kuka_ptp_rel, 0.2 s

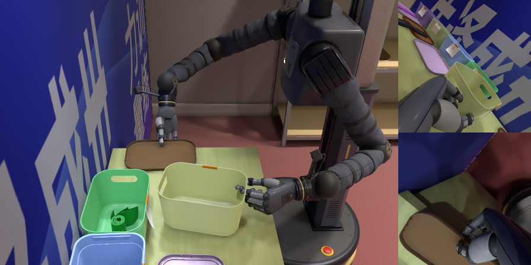R joints 62 14 -76 77 83 -56 139, 551 134 3, -2 97 -25, 8 -25 -96, 4, tips 16 36 124, 21 55 126, 4 56 126, -12 52 122, -28 53 110. L joints -39 -1 55 129 96 -37 23, 318 441 85, 87 -49 -11, -49 -87 0, 3, tips 15 -32 124, 16 -57 126, 6 -43 71, -10 -40 63, -21 -39 57. Torso joints 550. Camera 453 1259 814, -2 -83 -56, -100 2 1

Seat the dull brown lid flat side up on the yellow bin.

R: PTP_REL {A1 0.97, A2 0.70, A3 0.11, A4 2.17, A5 -1.31, A6 -0.07, A7 0.99}
R: GRIP(0.0)
R: SET_thumb({thumb_x -0.9, thumb_y 2.7, thumb_z 0.1})
R: SET_index({index_x 0.0, index_y -3.5, index_z 0.0})
R: SET_middle({middle_x 0.0, middle_y -3.0, middle_z 0.3})
L: GRIP(0.0)
